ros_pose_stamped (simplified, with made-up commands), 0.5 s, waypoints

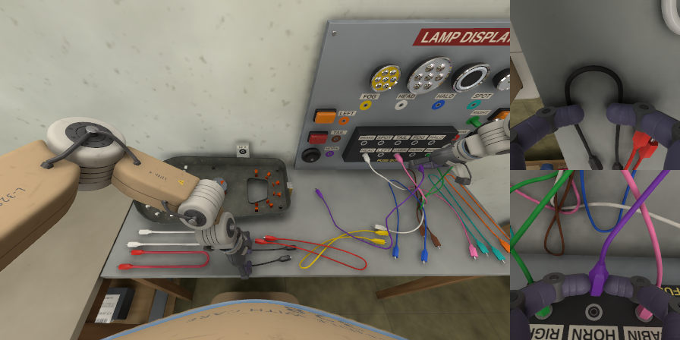R 519 -559 965, 40 0 -92, 0 100 0, 9, tips 0 -11 130, 0 14 130. L 258 13 851, 1 -29 -96, 100 0 1, 18, tips 0 18 130, 0 -17 131. Base. Head 0 50. Camera 94 -3 1470, 63 0 -77, 0 -100 0
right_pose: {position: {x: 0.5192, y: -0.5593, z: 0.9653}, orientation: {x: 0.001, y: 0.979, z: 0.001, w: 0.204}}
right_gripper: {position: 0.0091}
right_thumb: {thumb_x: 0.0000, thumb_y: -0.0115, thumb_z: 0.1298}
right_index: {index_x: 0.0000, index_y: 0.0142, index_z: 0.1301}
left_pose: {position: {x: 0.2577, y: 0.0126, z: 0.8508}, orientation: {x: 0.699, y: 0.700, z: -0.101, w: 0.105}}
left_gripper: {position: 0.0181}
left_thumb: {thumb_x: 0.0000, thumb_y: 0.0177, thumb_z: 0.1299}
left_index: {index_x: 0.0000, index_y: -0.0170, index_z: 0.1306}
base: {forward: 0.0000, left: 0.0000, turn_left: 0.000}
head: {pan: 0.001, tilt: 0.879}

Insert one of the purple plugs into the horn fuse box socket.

right_pose: {position: {x: 0.5434, y: -0.5606, z: 0.9696}, orientation: {x: -0.037, y: 0.976, z: 0.010, w: 0.216}}
right_gripper: {position: 0.0000}
right_thumb: {thumb_x: 0.0000, thumb_y: -0.0031, thumb_z: 0.1244}
right_index: {index_x: 0.0000, index_y: 0.0021, index_z: 0.1237}
left_pose: {position: {x: 0.2573, y: 0.0122, z: 0.8492}, orientation: {x: 0.699, y: 0.700, z: -0.101, w: 0.106}}
left_gripper: {position: 0.0207}
left_thumb: {thumb_x: 0.0000, thumb_y: 0.0178, thumb_z: 0.1301}
left_index: {index_x: 0.0000, index_y: -0.0198, index_z: 0.1325}
